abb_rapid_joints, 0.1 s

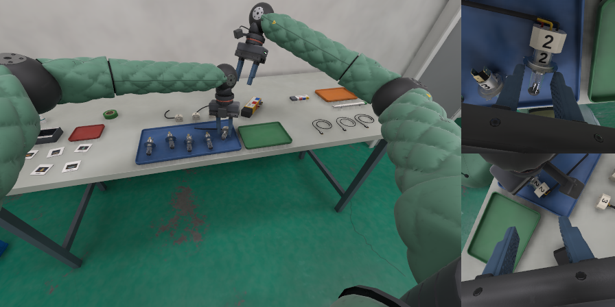R joints 85 44 -68 83 -70 105 99, 844 -266 214, -25 36 -90, 82 58 0, 50. L joints 98 9 -103 84 104 -84 48, 763 -167 45, -13 6 -99, -43 -90 0, 34. Torso joints 536. Camera 146 -26 501, 71 -19 -68, -26 -97 0
T_ROB_R: MoveAbsJ [84.9,44.3,-67.9,83.2,-69.8,104.7,99.4], vmax, fine, tool0;
T_ROB_R: g_MoveTo 50.2;
T_ROB_L: MoveAbsJ [97.5,8.5,-102.8,84.2,104.5,-84.3,47.9], vmax, fine, tool0;
T_ROB_L: g_MoveTo 33.6;
Set_torso [536.2];

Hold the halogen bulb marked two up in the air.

T_ROB_R: MoveAbsJ [84.9,44.4,-67.9,83.3,-69.8,104.7,99.4], vmax, fine, tool0;
T_ROB_L: MoveAbsJ [100.1,9.0,-101.8,85.0,106.7,-85.9,48.2], vmax, fine, tool0;
